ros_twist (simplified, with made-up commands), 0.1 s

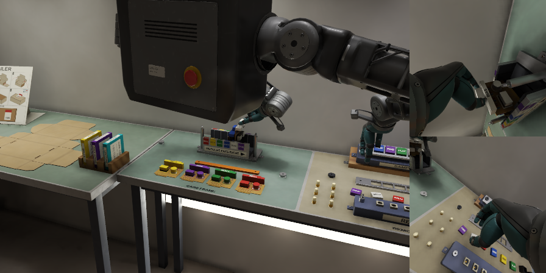R 424 -327 173, 0 0 -100, 94 35 0, 36, tips 15 21 124, 24 72 125, 6 73 125, -10 40 66. L 529 174 143, -22 81 -54, -97 -26 1, 15, tips 15 -25 124, 15 -66 125, 7 -45 63, -11 -42 56. Base. Camera -686 -541 650, 74 55 -38, 60 -80 0

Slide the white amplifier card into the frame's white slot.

right_twist: {linear: {x: 0.000, y: 0.000, z: 0.000}, angular: {x: 0.00, y: 0.00, z: 0.00}}
right_gripper: {position: 0.036}
right_thumb: {thumb_x: 0.000, thumb_y: 0.000, thumb_z: 0.000}
right_index: {index_x: 0.000, index_y: 0.000, index_z: 0.000}
right_middle: {middle_x: 0.000, middle_y: 0.000, middle_z: 0.000}
right_ring: {ring_x: 0.000, ring_y: 0.000, ring_z: 0.000}
left_twist: {linear: {x: -0.001, y: -0.002, z: -0.080}, angular: {x: 0.00, y: 0.00, z: 0.00}}
left_gripper: {position: 0.000}
left_thumb: {thumb_x: 0.000, thumb_y: 0.000, thumb_z: 0.000}
left_index: {index_x: 0.000, index_y: 0.000, index_z: 0.000}
left_middle: {middle_x: 0.000, middle_y: 0.000, middle_z: 0.000}
left_ring: {ring_x: 0.000, ring_y: 0.000, ring_z: 0.000}
cmd_vel: {linear: {x: 0.000, y: 0.000}, angular: {z: 0.00}}
